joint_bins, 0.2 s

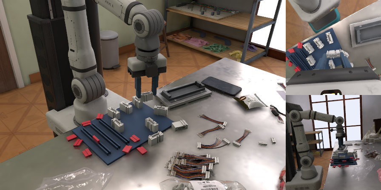R joints -1 -11 118 0 74 25, 385 2 837, 0 0 -100, 42 91 0, 43. Torso joints 158. Camera 871 -530 1271, -58 62 -52, 72 69 1

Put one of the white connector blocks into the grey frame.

112 128 125 129 129 77 78 128
